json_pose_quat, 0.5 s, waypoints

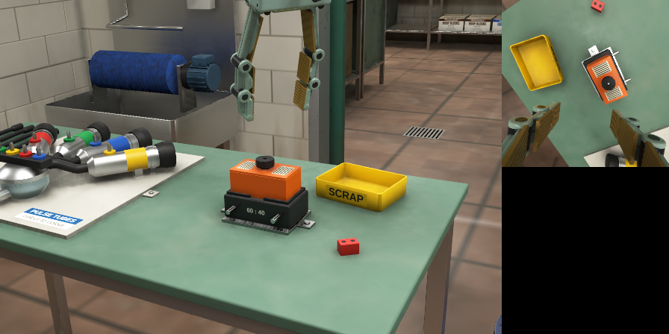R 691 -564 187, -16 -19 -97, 81 -58 -2, 90. Camera 1541 -139 424, -82 -46 -35, -47 88 -4
{"arm": {"position": [0.691, -0.564, 0.187], "rotation": [0.049, 0.882, 0.454, -0.117], "gripper": 0.090}}

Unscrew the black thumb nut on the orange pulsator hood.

{"arm": {"position": [0.751, -0.562, 0.159], "rotation": [0.000, 0.976, 0.217, 0.001]}}
